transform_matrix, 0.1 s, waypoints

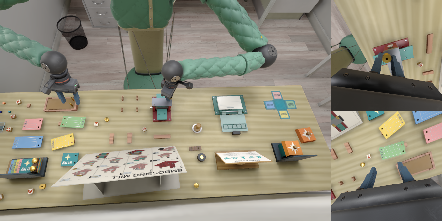R 605 -342 953, 30 -6 -95, -14 -99 2, 59. L 574 129 914, 0 1 -100, 87 -50 0, 24. Base. Camera 1026 57 1722, -42 5 -91, 5 100 4
right matrix: 0.942 -0.144 0.303 0.605 -0.132 -0.989 -0.060 -0.342 0.309 0.016 -0.951 0.953; gripper: 0.059
left matrix: 0.496 0.868 0.004 0.574 0.868 -0.496 0.006 0.129 0.007 0.001 -1.000 0.914; gripper: 0.024
base: 0.000 0.000 0.000

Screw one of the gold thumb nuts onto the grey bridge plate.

right matrix: 0.943 -0.140 0.301 0.605 -0.131 -0.990 -0.052 -0.342 0.305 0.010 -0.952 0.953
left matrix: 0.499 0.867 -0.001 0.574 0.867 -0.499 -0.006 0.129 -0.006 0.002 -1.000 0.907; gripper: 0.013
